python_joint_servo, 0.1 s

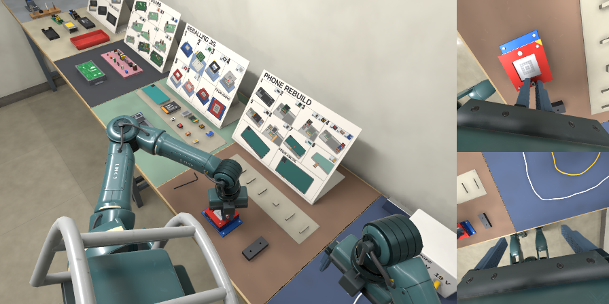R joints 114 34 -74 97 -64 115 -108, 393 -139 272, 0 0 -100, 0 -100 0, 110. L joints 116 59 -115 122 -80 81 -61, 380 238 52, 0 -1 -100, 86 -51 1, 12. Torso joints 255. Base. Camera 74 -171 890, 41 55 -73, 81 -59 1
right.servo_j([1.994, 0.596, -1.293, 1.694, -1.119, 2.011, -1.891])
right.gripper.move(0.110)
left.servo_j([2.029, 1.029, -1.999, 2.128, -1.390, 1.419, -1.067])
left.gripper.move(0.012)
torso.move(0.255)
base.move(0.000, 0.000, 0.000)

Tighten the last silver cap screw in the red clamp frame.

right.servo_j([1.993, 0.597, -1.294, 1.696, -1.119, 2.010, -1.890])
left.servo_j([2.058, 1.021, -2.033, 2.129, -1.381, 1.402, -0.547])
